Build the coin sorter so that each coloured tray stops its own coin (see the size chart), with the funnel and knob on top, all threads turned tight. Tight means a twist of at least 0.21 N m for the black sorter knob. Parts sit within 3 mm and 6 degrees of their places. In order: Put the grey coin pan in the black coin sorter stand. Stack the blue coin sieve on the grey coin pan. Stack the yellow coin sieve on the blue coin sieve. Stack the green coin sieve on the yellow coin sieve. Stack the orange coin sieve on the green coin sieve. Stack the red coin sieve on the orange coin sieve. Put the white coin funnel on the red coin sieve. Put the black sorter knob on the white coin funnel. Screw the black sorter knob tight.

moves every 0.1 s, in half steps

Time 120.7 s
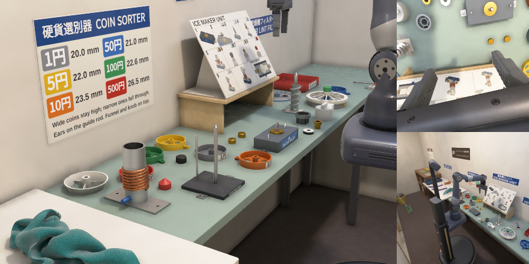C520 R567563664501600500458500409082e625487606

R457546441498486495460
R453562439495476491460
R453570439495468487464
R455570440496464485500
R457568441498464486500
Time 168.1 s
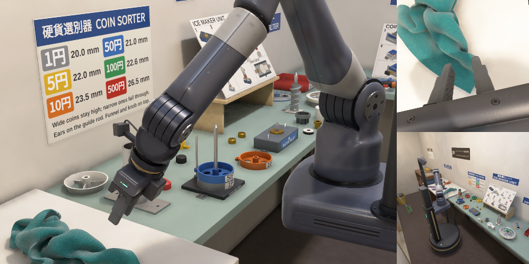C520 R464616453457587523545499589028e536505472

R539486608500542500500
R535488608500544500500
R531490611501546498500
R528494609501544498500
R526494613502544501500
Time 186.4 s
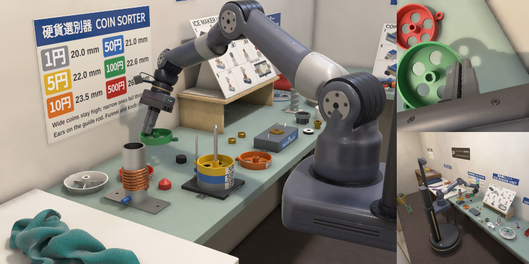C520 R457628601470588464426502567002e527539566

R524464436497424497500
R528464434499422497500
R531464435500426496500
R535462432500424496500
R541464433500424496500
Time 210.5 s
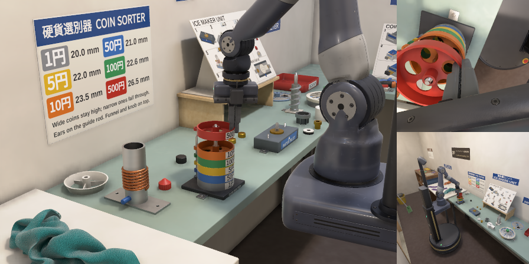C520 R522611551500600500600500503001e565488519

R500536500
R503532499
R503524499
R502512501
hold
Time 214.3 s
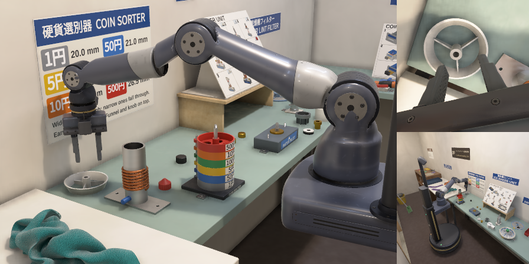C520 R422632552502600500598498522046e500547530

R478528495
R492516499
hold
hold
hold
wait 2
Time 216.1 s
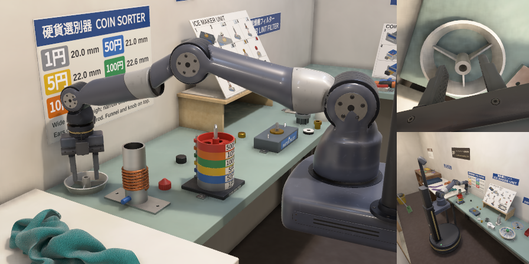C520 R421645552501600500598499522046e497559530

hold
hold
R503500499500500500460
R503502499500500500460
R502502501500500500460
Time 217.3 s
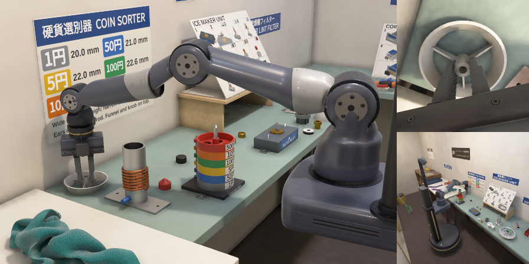C520 R421645552501600500598499522021e497558530

R522448505
R539430511
R561426516499500497500
R576432521500500496500
R583434524501500494500
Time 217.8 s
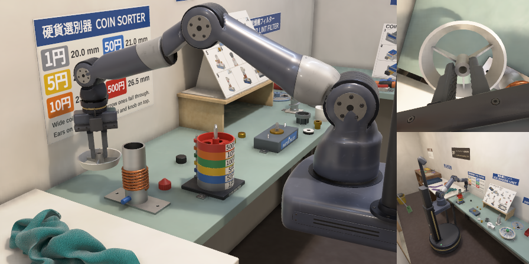C520 R433628555502600500598498522021e506536531

R584436523501500492500
R585438521
R588440518501500494500
R592442515501500492500
R593448509
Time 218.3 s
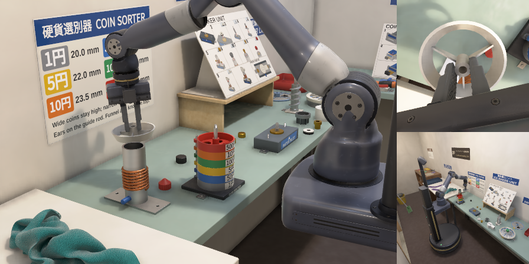C520 R456610560508600501597492522021e522514531

R596454502501500494500
R598458496501500492500
R599466490501500492500
R600472482501500494500
R602478478502500495500
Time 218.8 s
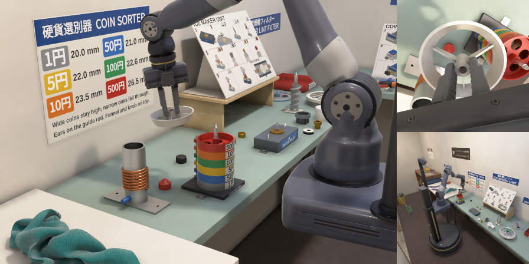C520 R481600559513599502597487522021e541498525

R602484474502500495500
R596488473500500496500
R586490475500500496500
R563498482
R538508489
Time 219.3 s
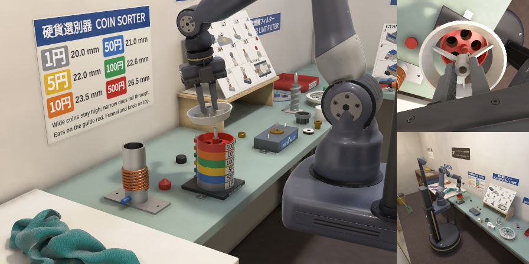C520 R507596551516599503596484522021e559489517

R517508497
hold
hold
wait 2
R503502499
R503508499
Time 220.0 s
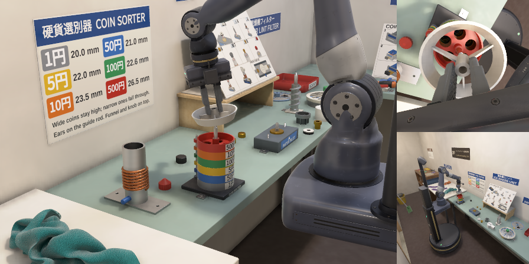C520 R509597550517599503596483522021e560489517

R502520501500502500500
R499528502
R499528502
R502522501
R503514499
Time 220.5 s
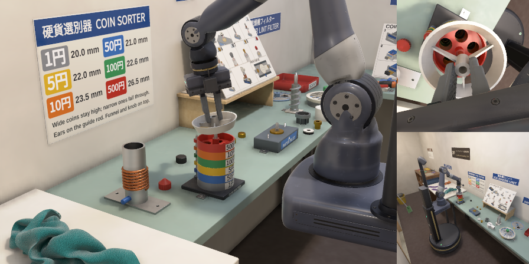C520 R509603551517599503596483521021e556490519

R504508500
hold
hold
hold
R502504501498500504500
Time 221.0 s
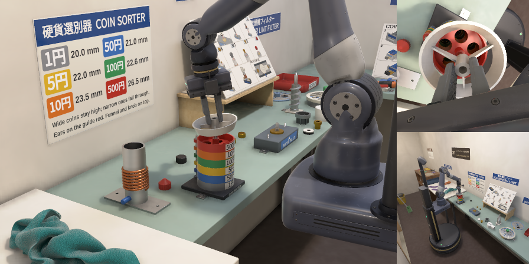C520 R509603551516599503596484521021e556490519

R502506501499500508500
R504508500498500514500
R504512500497500516500
R504518502495500515500
R504522502497500512500
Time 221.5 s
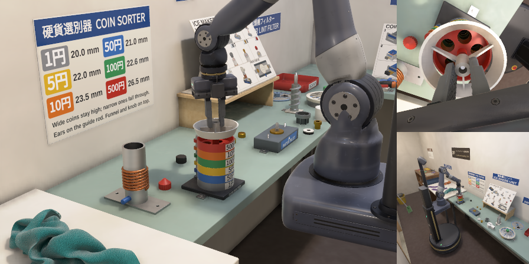C520 R510607551503600500598497521021e560489519

R502520501499500506500
R503518499
hold
hold
R502502501
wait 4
R500502500
hold
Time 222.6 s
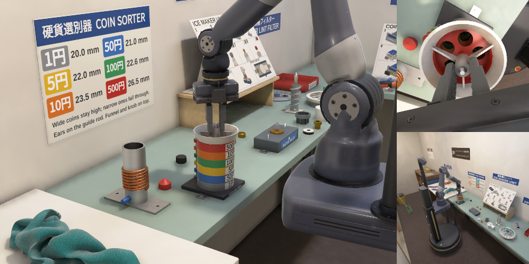C520 R510610551502600500598498521021e558490520

hold
R502502501500500500519
hold
hold
hold
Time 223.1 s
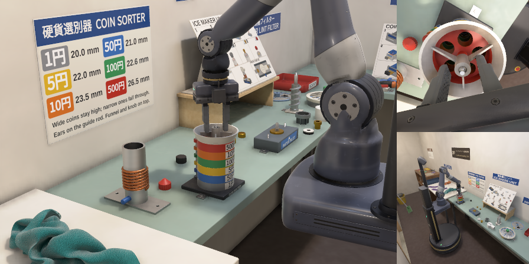C520 R510610551502600500598498521040e558490520

hold
hold
R500488500499500502514
R498476505
R484470530
R468474556500502500500
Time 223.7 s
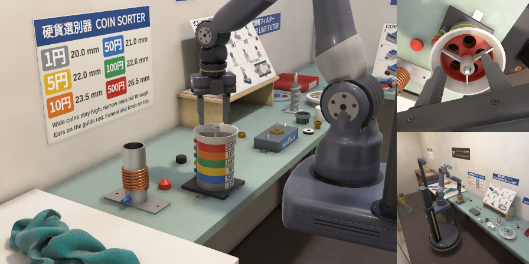C520 R508605553501600500598499521054e560489520

R457492575501506498500
R451512583500506500500
R452532582500506500500
R455548576500508500500
R459562571500508500500
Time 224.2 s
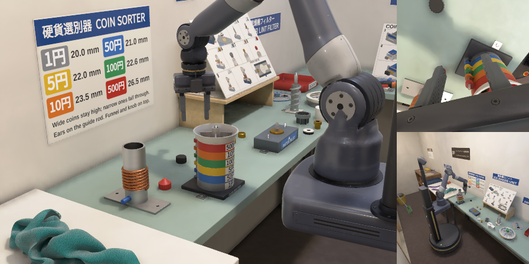C520 R495611577502600499599498515054e547498534

R463570567502506501500
R464574560502506501500
R466576555501508503500
R471576550501506503500
R477570542502504501500
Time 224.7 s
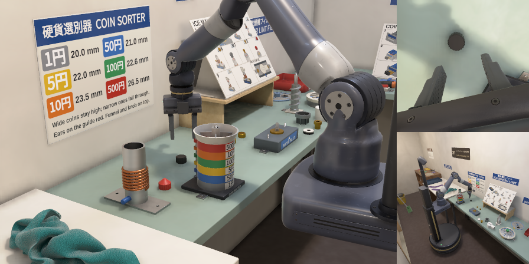C520 R486631593501600499600499509054e533515550

R486554527
R494536513
R498518504
hold
hold
R503500499
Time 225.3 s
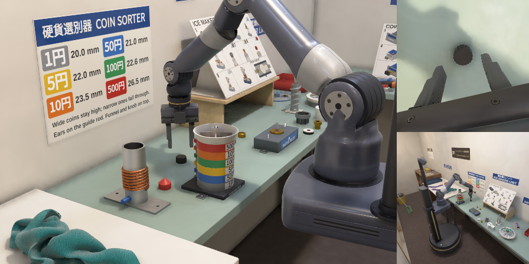C520 R484638595501600499600499508054e529522554

hold
hold
R501512498
R501524498
R503538499
R503544499
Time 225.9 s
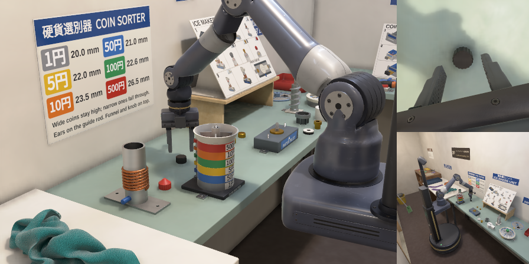C520 R484643595501600499600499508054e528524556

R502540501
R500530500
R501516498
hold
hold
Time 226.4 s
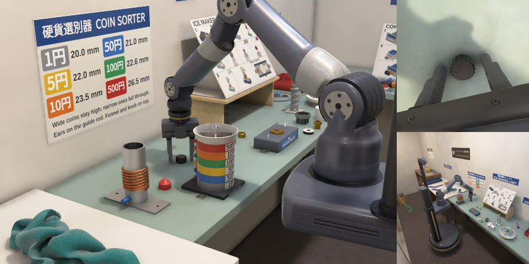C520 R484649595501600499600499508054e526528557

hold
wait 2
R502500501499500502460
R502500501499500502460
R503500499500500500460
R501502498500500500460
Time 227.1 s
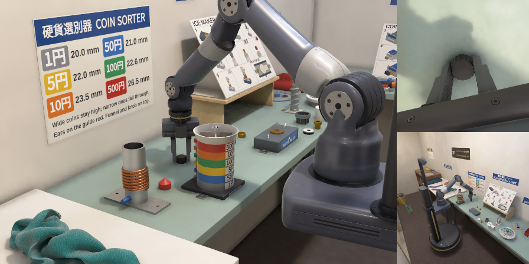C520 R484649595501600499600499508031e526528558

hold
hold
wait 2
R502488501
R503472499
R507450490
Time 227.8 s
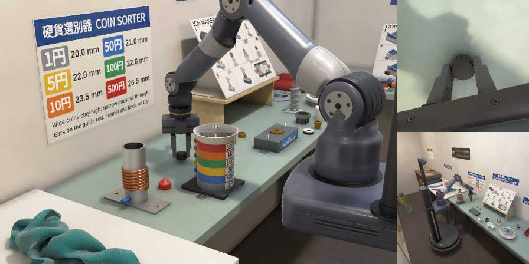C520 R484646595500600499600500508030e527526557

R511430481500502500500
R518418469501504498500
R525416459501504498500
R528418453498506499500
R530420452498506499500
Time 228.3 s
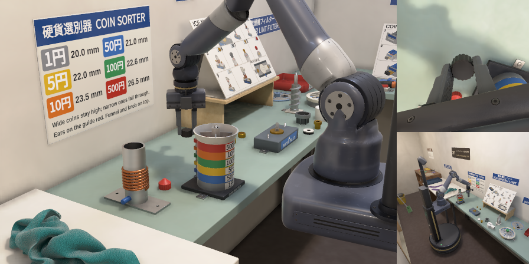C520 R490622585501600499600499504030e537509546

R530422452500506500500
R532424449500506500500
R535430441498506499500
R538438436498506499500
R544452428498506499500
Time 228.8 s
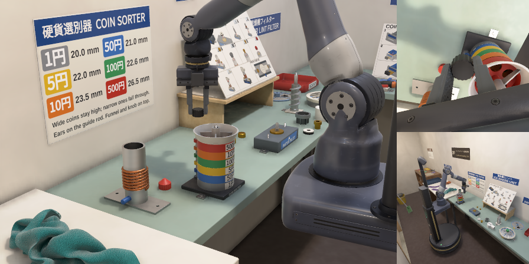C520 R499602569501600500600499498030e551495530

R548466423500506500500
R546484422500504500500
R542496431498504499500
R530506452
R518510471
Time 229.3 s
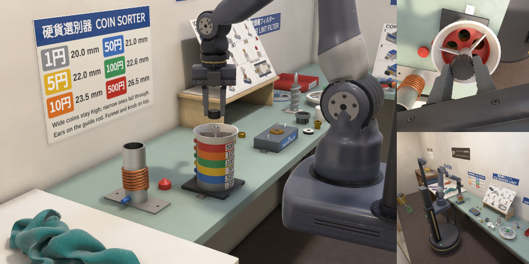C520 R509599552501600499600499495030e564488517

R508508488
R503504497
hold
hold
R500508500
R500512500
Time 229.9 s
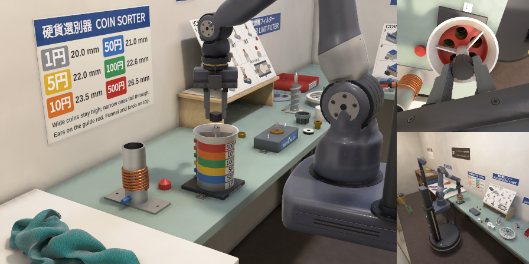C520 R510601551501600499600499495030e564488517

R500516500
R502516501
R502516501
R502514501
hold
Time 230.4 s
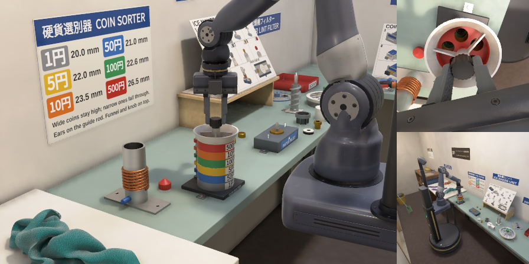C520 R510604551501600499600499495030e562489518

hold
R500504500501546498500
R500504500501592498500
R500504500501608498500
R500504500501610498500
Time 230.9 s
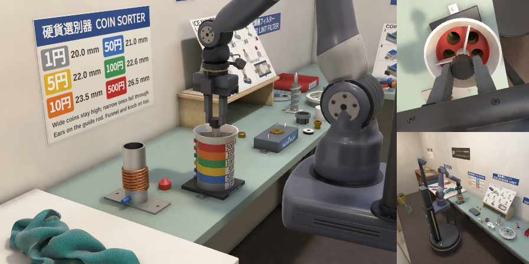C520 R510604551501600499576499435030e562489518

R500504500501610498500
R500504500501610498500
R500504500500610500500
R500504500500610500500
R500504500500612500500
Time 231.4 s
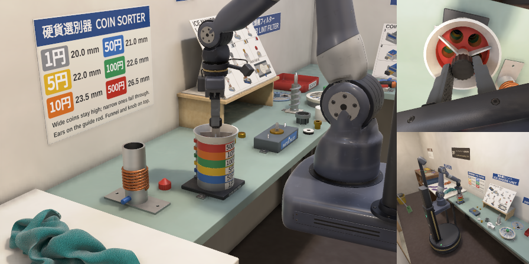C520 R510604551501600500493500400030e562488518

R500504500500612500500
R501504498500610500500
R501504498500612500500
R501504498500612500500
R501504498500610500500
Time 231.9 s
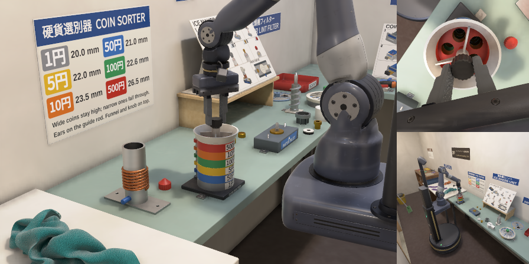C520 R510604551501600500410500456030e562488518

R501504498500610500500
R501504498500612500500
R501504498500610500500
R501504498501612498500
R501504498501610498500
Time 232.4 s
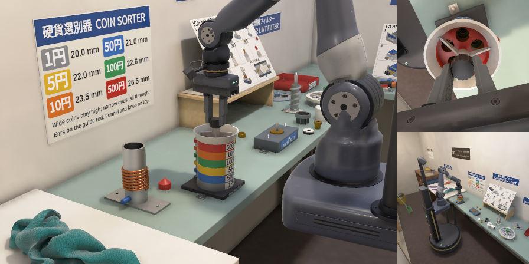C520 R510604551501600500423500564030e562488518

R501504498500610500500
R501504498500610500500
R500504500500610500500
R500504500500612500500
R500504500500602500500
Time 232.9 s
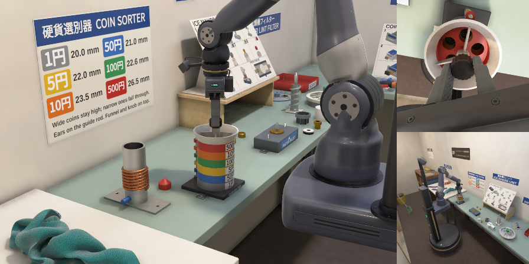C520 R510604551501600500515500599030e562489518

R500504500500562500500
R500504500500524500500
hold
hold
R500504500498454499510
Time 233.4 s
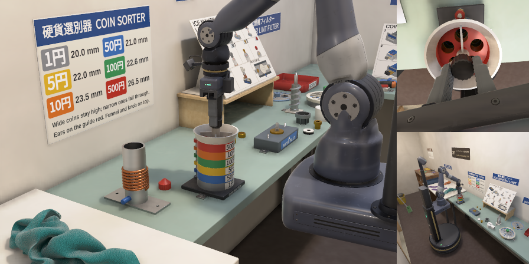C520 R510604551501600500529500596030e562489518

R500504500498408499508
R500504500500392500500
R502502501500390500500
R502502501499390502500
R500502500499390502500
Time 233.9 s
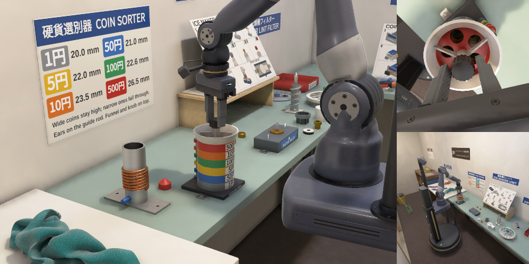C520 R510605551501600500442501581038e562489518

R500502500500390500500
R502502501500390500500
R502502501498392499500
R501500498498390499500
R500502500500390500500
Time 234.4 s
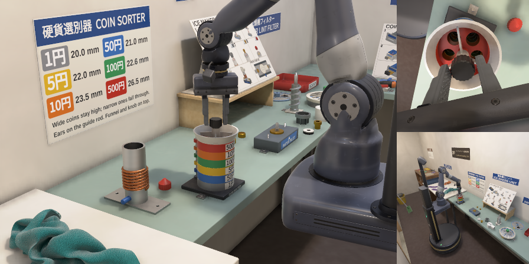C520 R510605551501600500402501480038e562489518

R502502501499390502500
R502502501500390500500
R500502500500388500500
R500502500500390500500
R502502501500392500500
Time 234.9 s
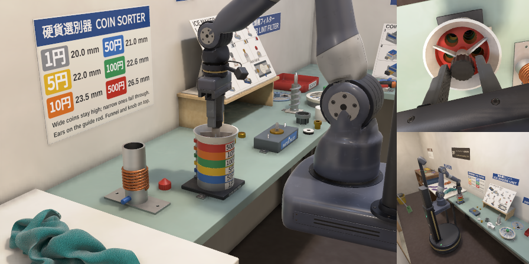C520 R510605551501600500467500406038e562489518

R503502499500390500500
R501502498498388499500
R500502500498388499500
R501502503500390500500
R502502501499392502500
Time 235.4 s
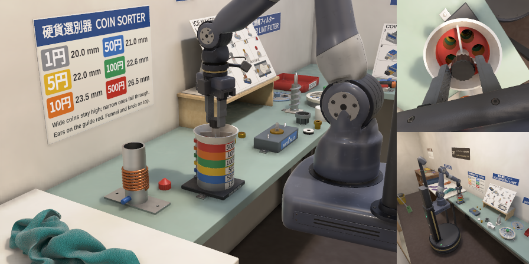C520 R510605551501600499565499424038e561489518

R503502499499390502500
R502502501500390500500
R500500500500390500500
R500502500500390500500
R500502500500390500500
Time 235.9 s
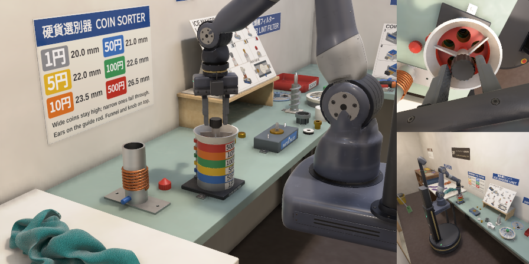C520 R510605551502600500598499519038e561489518

R502502501500392500500
R502502501499398502500
R502502501499436502500
R500502500500480500500
hold
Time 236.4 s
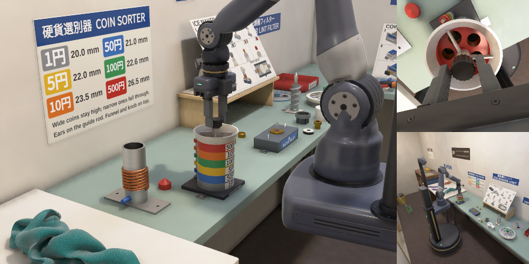C520 R510605551501600500571499571038e562489518

hold
R502502501500546500462
R502502501500592500500
R502502501500608500500
R500502500500608500500
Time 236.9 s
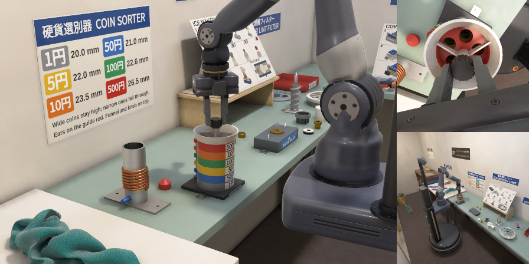C520 R510605551501600499597499524031e561489518

R500502500500610500500
R500502500500610500500
R500502500500608500500
R500502500500608500500
R500502500501610498500
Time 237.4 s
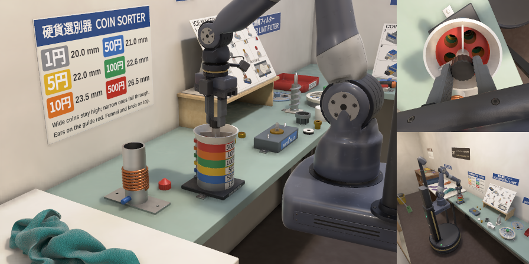C520 R510605551501600499562499421031e562489518

R500502500501610498500
R500502500500610500500
R500502500500608500500
R500502500500610500500
R500502500500608500500
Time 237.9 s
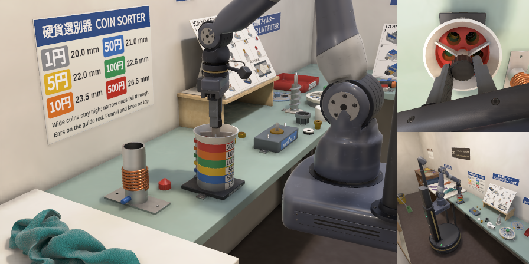C520 R510605551501600499463500407031e562489518

R500502500500610500500
R500502500500610500500
R500502500501610498500
R500502500501608498500
R500502500501608498500
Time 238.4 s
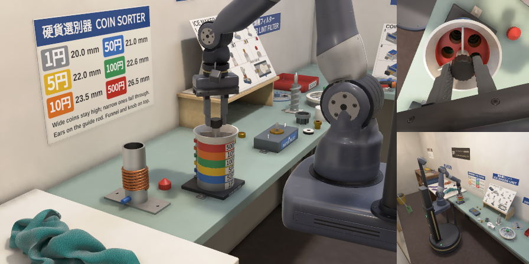C520 R510605551501600499401500485031e562489518

R500502500501610498500
R500502500501608498500
R500502500501610498500
R500502500501610498500
R500502500501610498500
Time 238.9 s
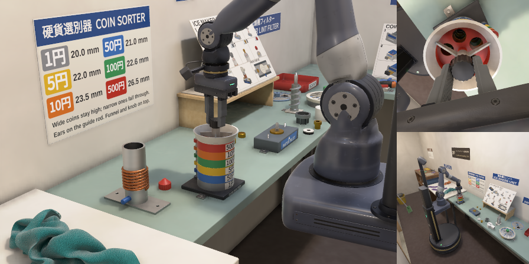C520 R510605551501600500438501578031e561489518

R501502498500610500500
R501502498500608500500
R500502500500610500500
R500502500500602500500
R500502500500564500500
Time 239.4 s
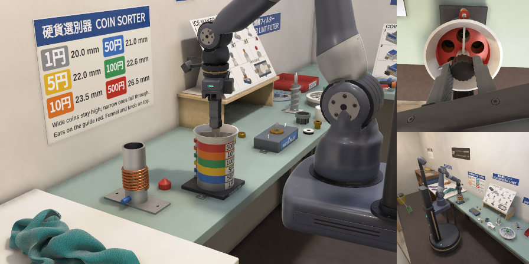C520 R510605551501600500529500596031e561489518

R500500500500522500500
hold
hold
R500500500500454500510
R500500500500408500508
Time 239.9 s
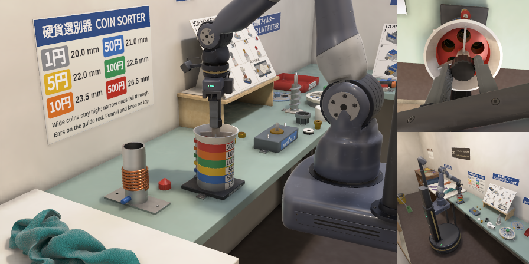C520 R510605551501600500509500600038e561489518

R503502499500390500500
R503502499500390500500
R502502501498390499500
R502502501498390499500
R502502501500390500500
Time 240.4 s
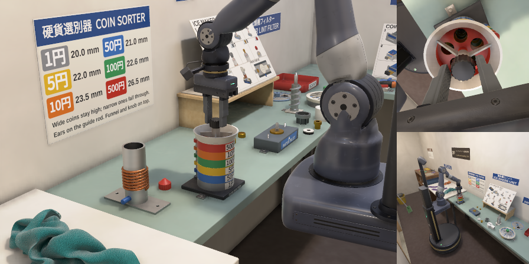C520 R510605551501600500419501558039e561489518

R500502500500390500500
R500502500500392500500
R500502500499390502500
R502502501497390501500
R502502501498392499500
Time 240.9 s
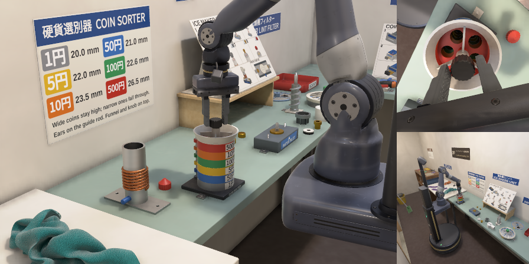C520 R510605551501600499408500460039e562489518

R500502500500390500500
R501502498500390500500
R503502499500392500500
R502502501500390500500
R502502501500390500500
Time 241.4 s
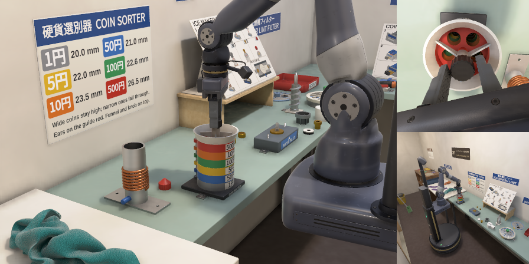C520 R510605551501600500478500402039e561489518

R500502500500390500500
R500502500500390500500
R502502501500392500500
R502502501498390499500
R502500501498390499500
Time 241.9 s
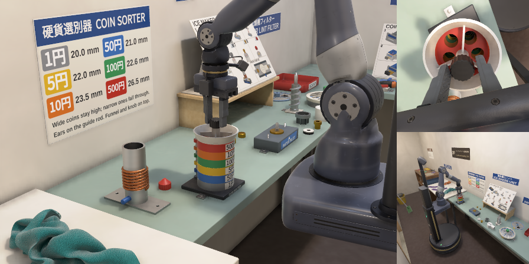C520 R510605551502600499580498440039e561489518

R500502500499392502500
R500502500499392502500
R502502501500392500500
R502502501500390500500
R500502500500392500500
